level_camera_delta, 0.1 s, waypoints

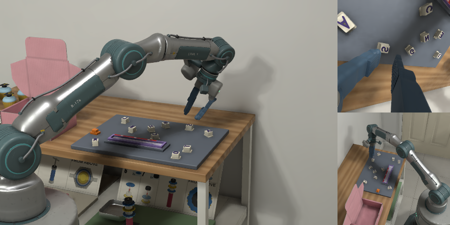R 58 660 1824, -42 90 15, -84 -44 31, 28. Base. Camera 739, -1 34 94, 100 2 0

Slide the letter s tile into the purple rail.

R500510500499499499500 B501501500
